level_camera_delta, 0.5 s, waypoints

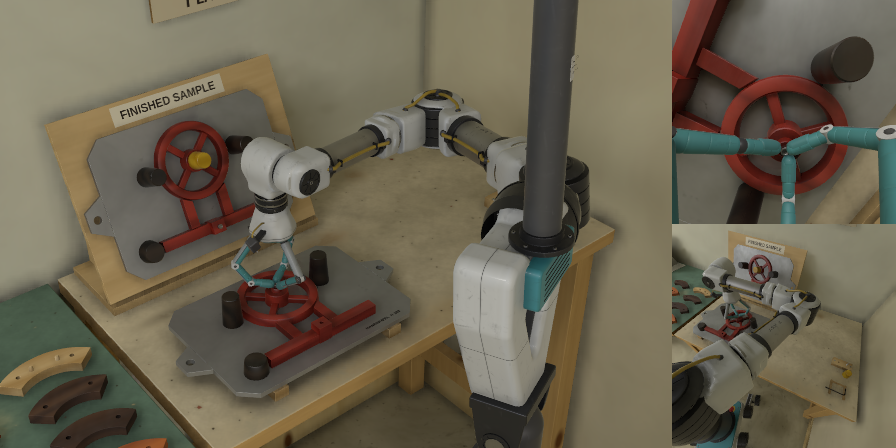R -134 1093 1411, 0 100 0, -62 0 79, 9, tips 0 -10 165, 9 5 166, -6 9 166. Base. Camera 1141, -1 55 83, 100 2 0

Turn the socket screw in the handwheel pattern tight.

R500502499501390500499t500499500i500500500m502498499 B500500500
